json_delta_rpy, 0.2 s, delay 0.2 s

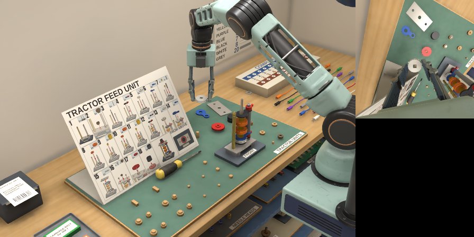R 612 -97 960, 1 1 -100, -77 -64 -1, 46. Base. Camera -379 981 1748, 62 -60 -52, -71 -70 -4

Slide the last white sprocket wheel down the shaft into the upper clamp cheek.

{"arm": {"position": {"x": -45.5, "y": 3.6, "z": 28.5}, "rotation": {"roll": 0.0, "pitch": 0.0, "yaw": -6.6}, "grip": 0.27}}
